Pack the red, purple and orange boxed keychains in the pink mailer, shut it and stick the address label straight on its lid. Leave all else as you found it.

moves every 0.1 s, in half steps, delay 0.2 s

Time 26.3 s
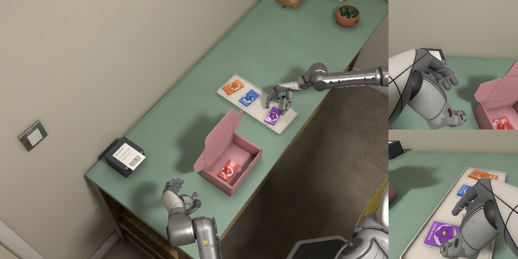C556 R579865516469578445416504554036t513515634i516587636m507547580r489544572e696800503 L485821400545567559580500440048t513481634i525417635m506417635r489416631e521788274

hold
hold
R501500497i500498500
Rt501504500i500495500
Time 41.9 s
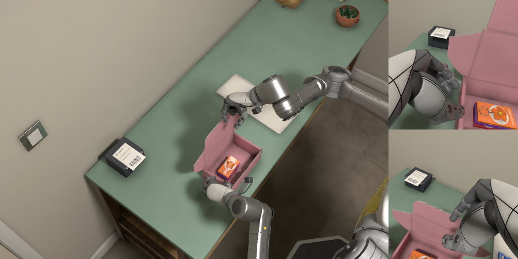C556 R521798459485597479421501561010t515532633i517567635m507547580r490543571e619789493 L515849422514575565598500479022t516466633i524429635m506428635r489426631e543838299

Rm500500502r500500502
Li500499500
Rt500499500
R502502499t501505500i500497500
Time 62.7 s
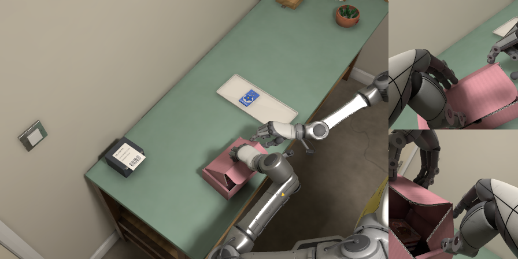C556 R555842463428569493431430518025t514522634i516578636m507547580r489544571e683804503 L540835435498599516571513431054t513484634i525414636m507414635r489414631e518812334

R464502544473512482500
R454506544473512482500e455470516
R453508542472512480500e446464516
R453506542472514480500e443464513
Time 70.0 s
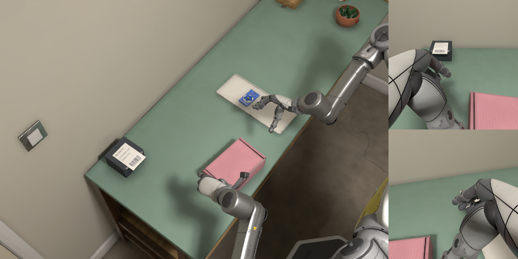C556 R559827477449583479460498591093t510496634i525608636m507603636r489607632e665761513 L506826413517584552593503464065t510503634i516392635m506453580r489457572e520807291

R517516481513468495500t502510500i500490500m500490500r500489500e513494502 L429506529493504522500t502490500i500510500
R519514481513468494500t501504500i500490500m500495500r500495500e511488501 L429506529493504523500t502490500i500510500
R519514481511470494500t501503500i500497500m500496500r500496500e511490501 L429508529493502523500t502489500i500511500
R515514482509472495500t501503500i500497500r500497500 L428508529493502523500t502490500i500511500
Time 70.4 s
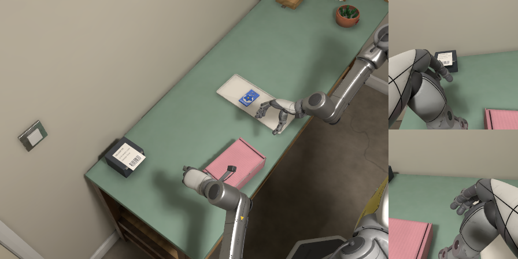C556 R562831473458588476439492579069t512508634i525595636m507592636r489593632e668760513 L491828419506588547591515461045t512490634i516405635m506453580r489457572e517805299

R509506490506484498500i500498500 L428510531491502522500t500497500i500506500e488494544
Rt500507500i500495500m500497500 L428510531491502524500t500494499i501508499m500500499r500500499e489492546
Rt500501500i500500499m500499500 L428510531493504523500t500503500i500501500m500500499r500499500
Rt500504500i500498500m500499500 L429512529493504523500t500500501i500503500m501500500r499500500
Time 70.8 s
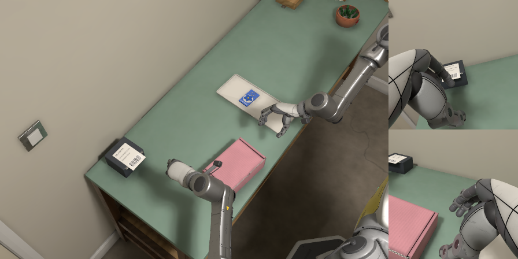C556 R565833470464590476427489568063t512511634i525591636m506590636r489590632e669760513 L476830425494591542587525458030t513480634i516416635m506453580r489457572e515804305

R501498497t500498500i500501500m500501500 L433514527493502523500t499500500i500502500m500500501r500500501
L437516526493502523500t501486498i501515498m500500498r500500498
L441518527493504522500t500498500i499500500m499500500r501500500
L443520526493504522500t500494499i500505499r500500499
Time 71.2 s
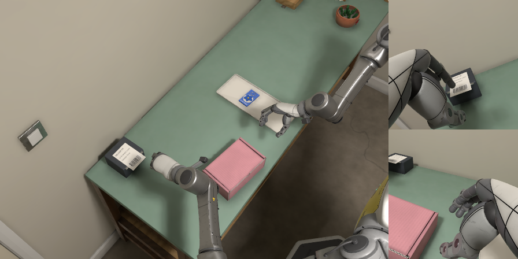C556 R565833470464590475427490568058t513514634i525589636m506589636r489590632e669760513 L458834433478591536580538453027t514480634i517421635m507453580r489457572e514805318

L447526525495502521500t499505501i499493501r500500501e506512553
L453530523496502518500m500500501
L460532520496502514500
L470532517498500511500
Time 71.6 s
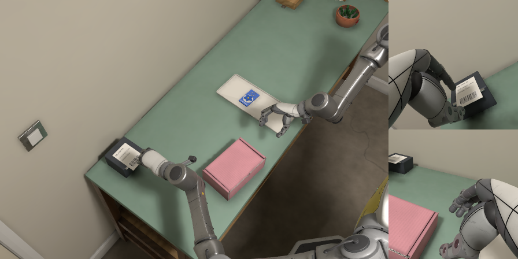C556 R565833470464590475427490568060t512513634i525589636m506589636r489590632e669760513 L445839438465588532572547449021t514475634i517423635m506453580r489456571e514806328

L486518507
hold
R501498497
hold
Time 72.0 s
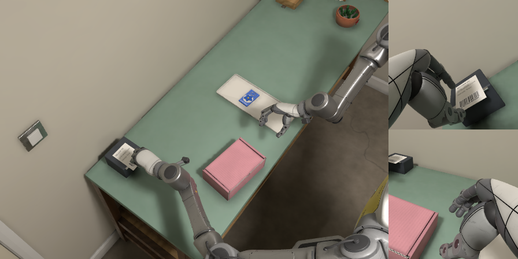C556 R565833471464590475427490568060t512513634i525589636m506589636r489590632e669760513 L439844441460587530569550448025t514478634i516420635m506453580r489456571e516809333

hold
L500502500
L496516506
L489532510
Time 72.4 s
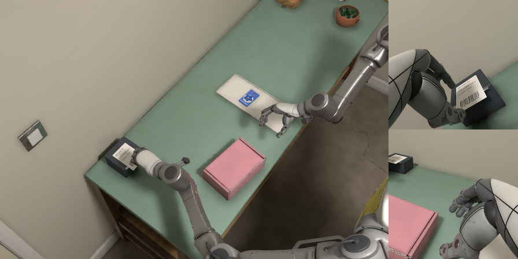C556 R565833470464590475427490568060t512513634i525589636m506589636r489590632e669760513 L439844441460587530569550448025t514478634i516420635m506453580r489456571e516809333

L486538513
L486536513
L486528513
L485518512
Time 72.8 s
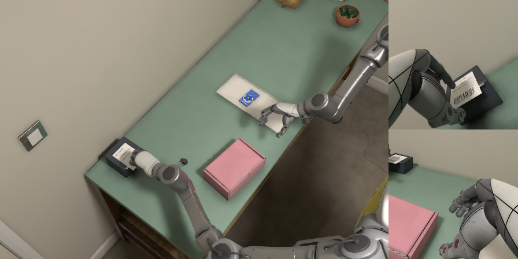C556 R565833470464590475427490568060t512513634i525589636m506589636r489590632e669760513 L436852444460587530569550448025t514478634i516420635m506453580r489456571e520813341

L483508512
L485502512
L492498507
hold
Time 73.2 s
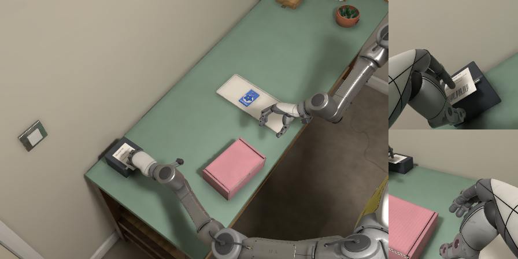C556 R565833470464590475427490568060t512513634i525589636m506589636r489590632e669760513 L432856447460587530569550448025t514478634i516420635m506453580r489456571e522812350

hold
hold
hold
hold
hold
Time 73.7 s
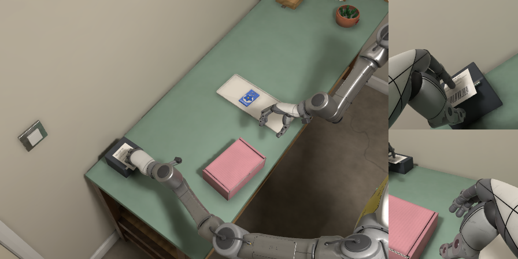C556 R565833470464590475427490568060t512513634i525589636m506589636r489590632e669760513 L431856448460587530569550448025t514478634i516420635m506453580r489456571e522812351

L502496495
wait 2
L504498499
hold
L503496497t501496500i500503500
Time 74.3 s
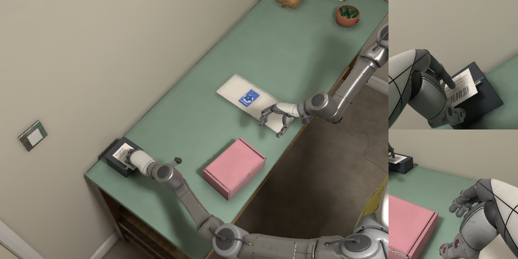C556 R565833470464590475427490568060t512513634i525589636m506589636r489590632e669760513 L431856448460587530569550448025t514478634i516420635m506453580r489456571e522812350

L503492497t501494500i500505500
L505488496
L505484496t501495500i500505500
L501484497t501496500i500505500
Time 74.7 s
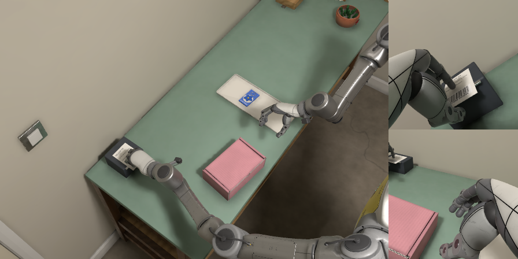C556 R565833470464590475427490568060t512513634i525589636m506589636r489590632e669760513 L432855448460587530569550448019t515474634i516423635m506453580r489456571e522812349

L499482498t501496500i500505500
L497484499t501496500i500505500
L498486501i500505500
L499488503t501496500i500505500
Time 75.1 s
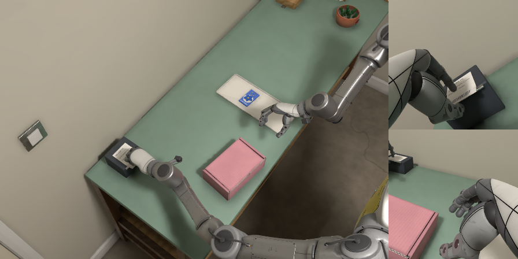C556 R565833470464590475427490568060t512513634i525589636m506589636r489590632e669760513 L432852448460586530569550448012t515469634i517428636m506453580r489456571e521811348

L498490501i500506500
Lt500496500i500506500
L503496497t501496500i501506500
L505498496t501496500i501506500
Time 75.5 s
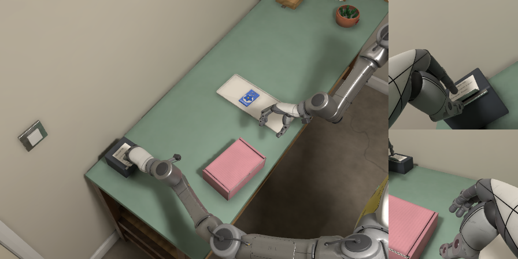C556 R565833470464590475427490568060t512513634i525589636m506589636r489590632e669760513 L431850448460587530569550448004t516464634i517435636m506453580r489456571e520809349

L504500494t501496500i501506500
L505500496t501496500i501505499
L505498496t500496500i500504499
Lt501496500i500501500
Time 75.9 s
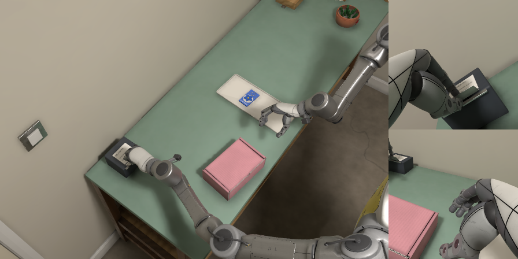C556 R565833470464590475427490568060t512513634i525589636m506589636r489590632e669760513 L431851448460587530569550448000t517460634i518442636m506453580r489456571e520810348

Lt501495500
L502490499t501490496i502511496m500500498r500500499e494488506
L500476500t502479491i504523489m500500496r500500497
L496462501t503470485i506531483
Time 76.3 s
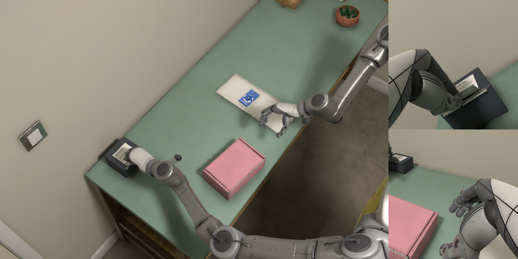C556 R565833470464590475427490568060t512513634i525589636m506589636r489590632e669760513 L431851448460586530569550448000t517458635i518442636m506453580r489456571e520810348

L495460504t504471486m500500497r500500497
L493456505t503472486m501500497r500500497
L491452505t503472486m501500497r500500497
L492450503t503473487m500500497r500500497
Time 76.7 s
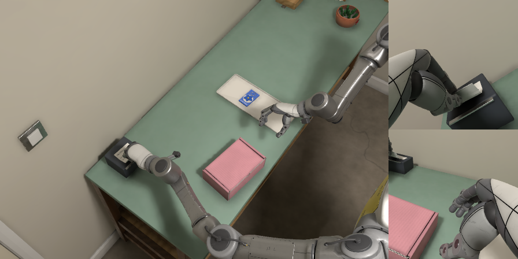C556 R565833470464590475427490568060t512513634i525589636m506589636r489590632e669760513 L430843449460586530569550448000t518455634i518445635m506453576r489456568e517804347

L498442501t503473487m500500497r500499497
L504440499t503473487m500500497r500499497
L503438497t503473487m500500497r500499497
L503454497t503473487m500500497e487468500
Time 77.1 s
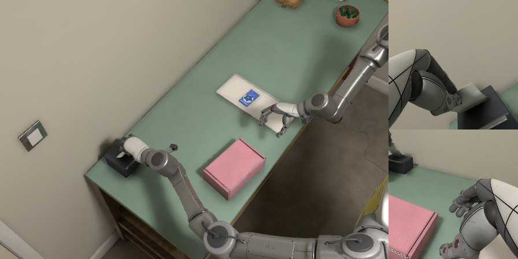C556 R565833470464590475427490568060t512513634i525589636m506589636r489590632e669760513 L429834450460586530569550448000t518455633i518445635m507453573r489456564e514799347

L501478497t503473487m500499497r500499498
Lt503473487
Lt503473487m500499499r500498499
Lt503473487
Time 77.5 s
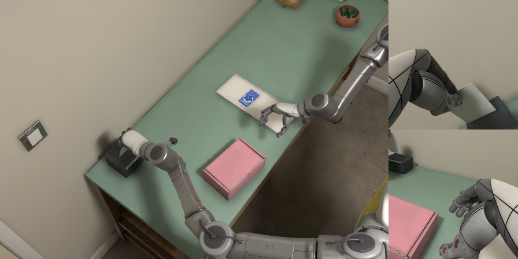C556 R565833470464590475427490568060t512513634i525589636m506589636r489590632e669760513 L429825450460586530569550448000t518455633i518445635m507452568r489455561e511794345

R499498496501492497500t501503500i500497500m500496500r500497500 L517496494502508499500t503473487
R494500496504480494500t501507500i500493500m500492500r500493500 L545496491504522501500t503473487
R492502494508472493500t502510500i500490500m500490500r500490500 L566496488509530501500t503473487
R491502493508470493500t502511500i500489500m500489500r500489500 L572496488511534501500t503473487
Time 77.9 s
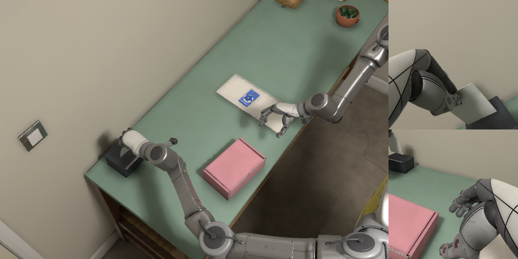C556 R564834470467591474424490564057t513514634i525588636m506587636r489588632e669758513 L431824450461586533567551445000t518455633i518445635m507452568r489453560e511794339

R491502493508470493500t502510500i500489500m500494500r500489500 L575496491510536499500t503473487
R490502495506470494500t501508500i500494500m500494500r500495500 L575498491510536499500t503473487
R490504495506470494500t500503500i500495500m500495500r500495500 L577498490510538499500t503473487
R491502493508470493500t500499500i500498500m500499500e466462495 L577498490508538499500t503473487
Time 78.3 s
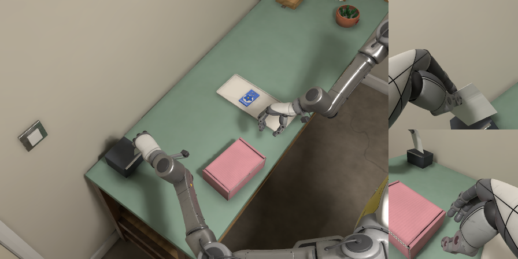C556 R563835469478594474411491545032t515527634i525574636m506576636r489575632e666753512 L447824448471583547551555434000t518455633i518445635m507452568r489453560e510796325

R491502493508470493500t500506499i500495499m500497499 L577496490510538499500t503473487
R492502494507470491500t500501500i500499500m500499500 L577496490510538499500t503473487
R491502493507470491500t500503499i500499499m500498499 L576498493510536499500t503473487
R490502495508470493500t500499500i500502500 L576498493511536501500t503473487
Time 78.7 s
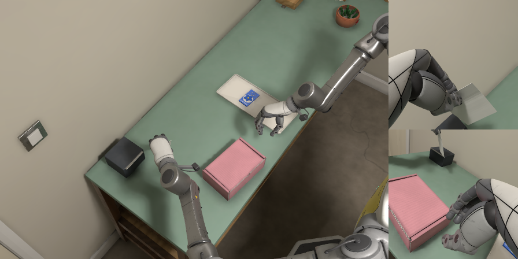C556 R561836468488596475403494525027t515529634i525570635m506572636r489571632e661748511 L462823447483580558534560427000t518455633i518445635m507452568r489453560e510795317

R491502493508470493500 L578498492510538499500t503473487
R491502493508470493500t500499501m500501501 L578498492510538499500t503473487
R491502493508470493500m500501501 L578496492510538499500t503473487
R491502493507470491500 L576498493508538499500t503473487
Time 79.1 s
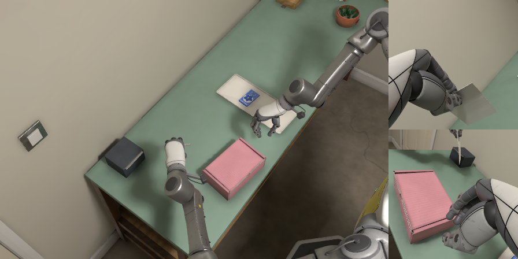C556 R559837467500598480400500499024t515531634i525571635m506570635r489571632e649737507 L481823446501575566511566426000t518455633i518445635m507452568r489453560e509791311

R491502493507470491500 L576498495508538499500t503473487i506530484e496492512
R492504494508470493500 L576500493510538499500t503473487e497498516
R492504494508472493500 L574502493510536499500t503473487
R493502492508472493500 L573502496509536501500t503473487
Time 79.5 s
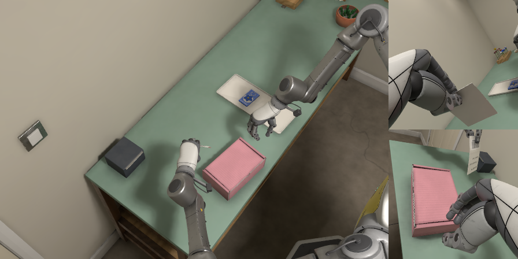C556 R557838466509599485403506478025t515530634i525571635m506571636r489571632e639729502 L496822444517571568493570429000t518455633i518445635m507452568r489453560e508789311

R493502492508470493500 L571504497508538499500t503473487
R491502493508470493500e441484457 L567506498508538499500t503473487
R491504493507470491500e450498466 L563512497508538499500t503473487
R493504492507470491500e457508475 L559518499511538501500t503473487
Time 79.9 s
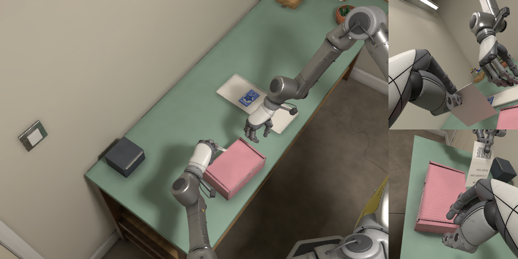C556 R555839465517598496412513455025t515530634i525571635m506571636r489571632e623721491 L514823443537566566473575440000t518455633i518445635m507452568r489453560e508789316

R494504494507470491500e460510476 L551526499509534501500t503473487
R494504494508470493500e460510476 L544536498506528500500t503473487
R497504492506476494500e468510480 L531532498504520499500t503473487
R501500496 L516514499t503473487
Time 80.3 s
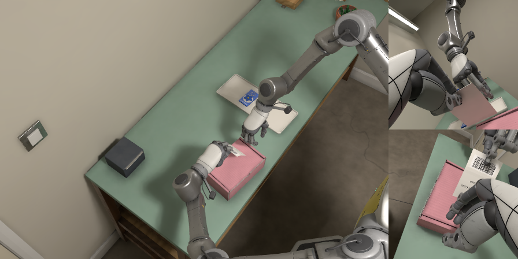C556 R553840464523597505423521439025t515530634i525571635m506571636r489571632e617722487 L524827442551562560461579452000t518455633i518445635m507452568r489453560e508791323

Lt503473487
Lt503473487
Lt503473487
Lt503473487
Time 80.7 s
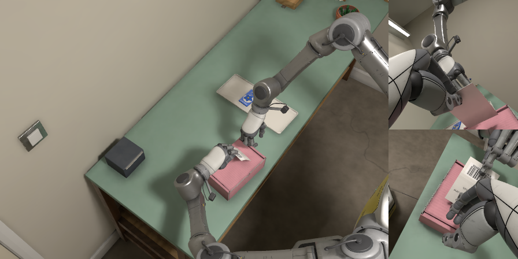C556 R552841463525596510431525432025t515530634i525571635m506571636r489571632e614722484 L528832442557560556457580457000t518455633i518445635m507452568r489453560e509794327

Lt503473487
L503498501t503473487
L503498503t503473487
Lt503473487
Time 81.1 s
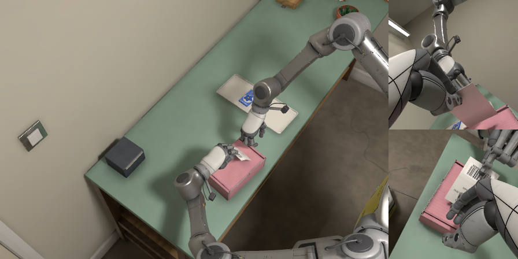C556 R552841463525596510431525432025t515530634i525571635m506571636r489571632e614722484 L528832442557561556457580457000t518455633i518445635m507452568r489453560e509794328

Lt503473487
Lt503473487
L502502499t503473487
L504514505497498499500t503473487
L503526509497496497500t503473487
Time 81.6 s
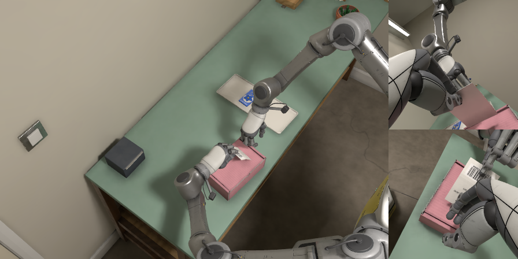C556 R552841463525596510431525432025t515530634i525571635m506571636r489571632e614722484 L528832442557561556457580457000t518455633i518445635m507452568r489453560e509794328

L496530501496496501500t503473487
L490528489494498506500t503473487
L488526483491500510500t503473487
R499500496 L488528485491500510500t503473487
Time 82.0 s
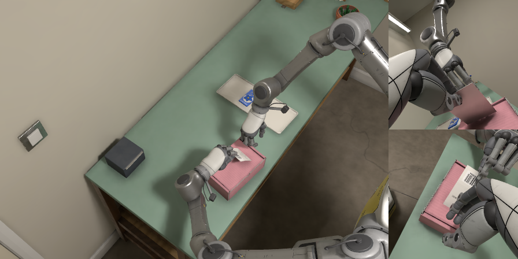C556 R552841463525596510431525432025t515530634i525571635m506571636r489571632e614722484 L527838443555563555457578454000t518455633i518445635m507452568r489453560e510796329

R485506482e484522497 L490530489489500510500t503473487
R470514468e473536495 L492532490489500510500t503473487
R464520462e468542492 L495534493489500510500t502473487
R464522462e468546492 L499532496491500511500t502473487
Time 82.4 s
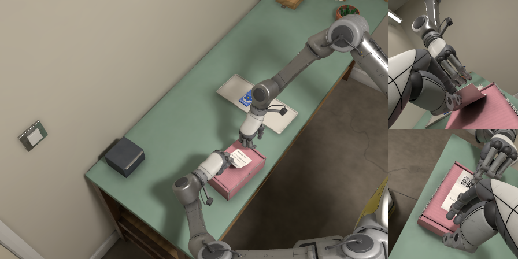C556 R550842461525596510431525432025t515530634i525571635m506571636r489571632e613723484 L524845440551570550453571449000t518455633i518445635m507452568r489453560e510795329

R473524471 L502518499494500508500t502473487
R485526482 L504504499t502473487
R495526491 Lt502473487
R498526494 Lt502473487
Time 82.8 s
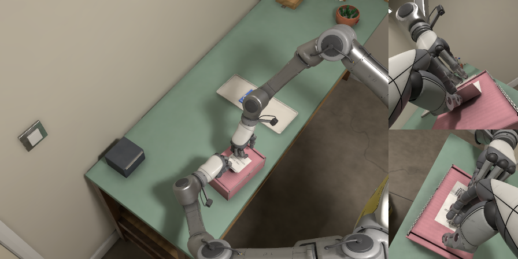C556 R542848454525596510431525432025t515530634i525571635m506571636r489571632e605733482 L523851439546575547448566445000t518455633i518445635m507452568r489453560e509794330

R501528497 Lt502473487
R502526499 Lt502473487
R504520501r500502500 Lt502473487
R506518504m500505502r500504501 Lt502473487
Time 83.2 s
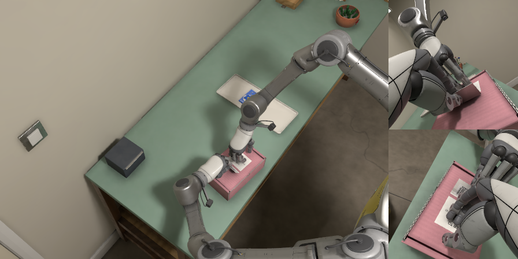C556 R541853452524596510431524432023t515530634i525570635m506568634r489569631e604736482 L524851439546576547448565445000t518455634i518445635m507452568r489453560e509794330

Ri500503502m500506503r500505501 Lt502473487
Ri500504502m500508503r500506502 Lt502473487
Ri501505502m500509504r500507502 Lt502479491i505523489
Ri501506502m500509504 Lt500493498i501508497
Ri501507502m500510504r500507502 L502496499t500501500i500499500
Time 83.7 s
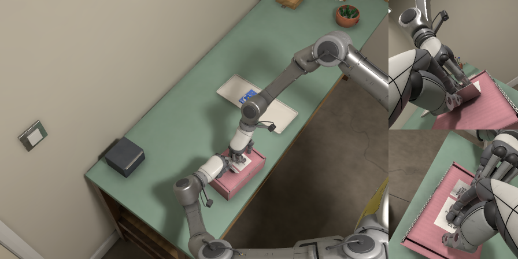C556 R541853452524597509430523432021t515530634i525568634m506567633r489569630e604737482 L524851439546576547448565445000t518455634i518445635m507452568r489453560e510794330

Rm500511504r500508503 L500494500
R508518504501498497500i500508502m500512504 Li500499500
Rm500512504 L499494498t500500499i500499500
R506518504i500508502m501513505r499508503 Lt500501499i500497500
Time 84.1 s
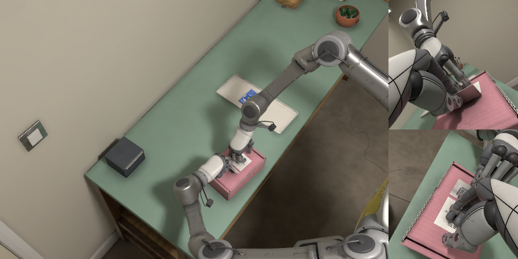C556 R541853452523597509430523432022t515530634i525569635m506568634r489570630e604737482 L524850439546576546448565445000t517458634i518444635m507452568r489453560e509794330

L496494495t499505499i499492500m500501503r500502503
Ri501508502m501513505r499508503 L494494494t499507499i499490500m500503505r500503507
Ri501508502m501514505r499508502 L490492491t499506499m500501507r500503507
Ri501508502r500508502 L488492489m500500504r500501506
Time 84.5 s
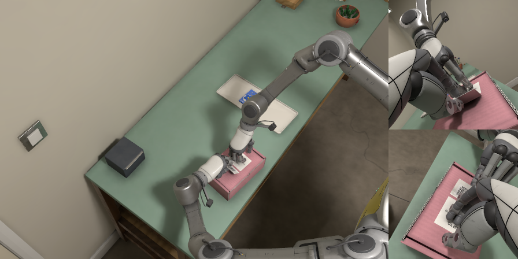C556 R541852452523597510431523432024t515530634i525570635m507569634r489571631e604737482 L524850439546576546448565445005t516466634i517437635m507453571r489455563e509794330

L485492488i499498500m500500503r500500504
Ri500505501m500511504 L485490488m500500502r500500503
Rr500504501 L485490486m500500502
Ri500502500r500502501 L482490485t500498499m500500502r500500501
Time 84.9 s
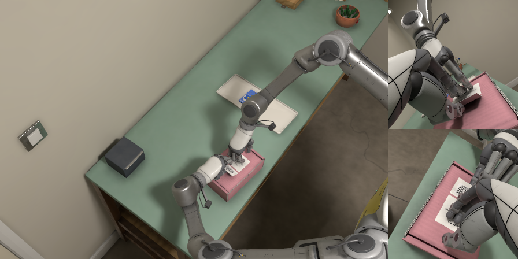C556 R540852452522597509431523432027t515530634i525574637m507573635r489575632e604737482 L522850437547575547448566445011t515470634i517433635m507454576r489456570e509794329

Ri500500499m500508504r499500500 L479492482m500500502
R512524504i500499500r500498500 L476490479t501497499m500500502
Ri500497500m500507504r500498500 L471488472m499500502
R513520506i500497500m499506505r500498500 L465482466496498501500t501497499m499499502
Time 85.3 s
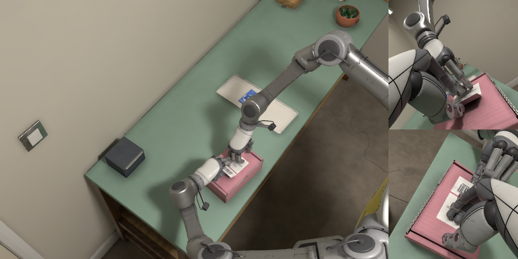C556 R540852452522597509431522431028t515530634i525575636m507574635r488575632e604737483 L519849435547575547449566445010t515469634i516433635m507454578r489456571e509793327

R513506506i500497499r500498499 L455466454487492498500t501497499
R510486503m499504504r500498499 L451448445479486495500
R502478493m500503503 L454444442474482492500t500499500
R490478482m500498500 L455442444472482493500
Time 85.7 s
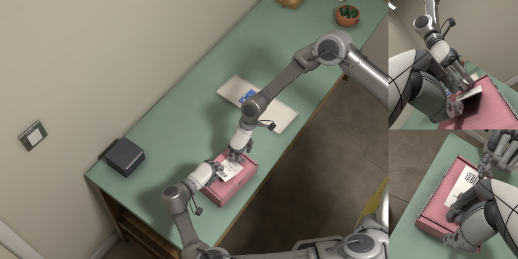C556 R541851452523597509431523431028t515530634i525571635m506578639r489573631e604735482 L511844426546578543453562437007t516466633i516433635m506453580r489456571e507786320

R481486477m500492499 L455442444472482493500
R479498476m500484497 L454442442470482493500t500502501
R486500484m500490496 L458444445472484493500t499502501e499430473
R496498495 L463452454474484492500t500502501e499440484
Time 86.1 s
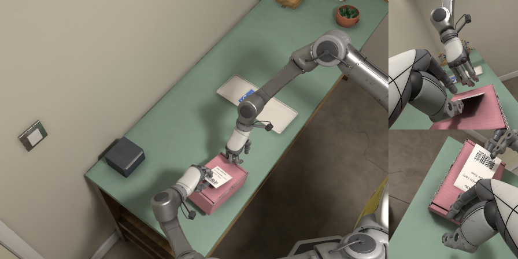C556 R537848448524597510431524432029t515530634i525571635m506578639r489572631e602733479 L502834415545583534465551422006t516465633i516433635m506453580r489456571e505775311

L480470473e498468494
L495488491496498499500t500501500
Lt500501500
hold
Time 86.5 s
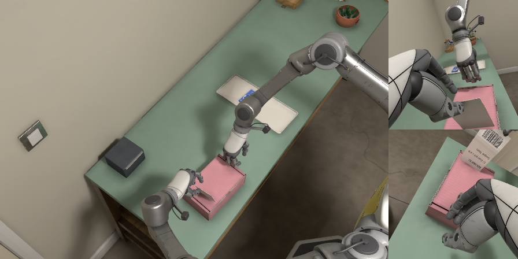C556 R535848447525596510431525432025t515530634i525571635m506571636r489572631e600734476 L495826406546585526474540412008t516467634i516433635m506453580r489456571e505762305

hold
L504498501
R504498501 L507498502
hold
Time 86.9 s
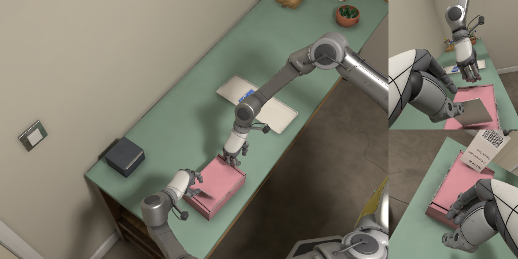C556 R535848447525596510431525432025t515530634i525571635m506571636r489572631e600734476 L495826406546585525474540412009t516468634i517433635m506453580r489456571e505762305

R504500501
hold
hold
hold
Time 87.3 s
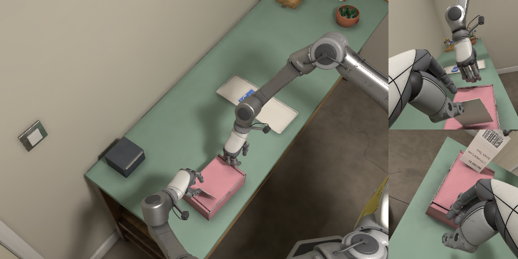C556 R536848447525596510431525432025t515530634i525571635m506571636r489572631e600734476 L495826407546585525474540412009t516468634i516433635m506453580r489456571e505762305

Lt500499500
Li500499500
R493498492 Li500503500
R476498479500496500500 L504500501i500504500
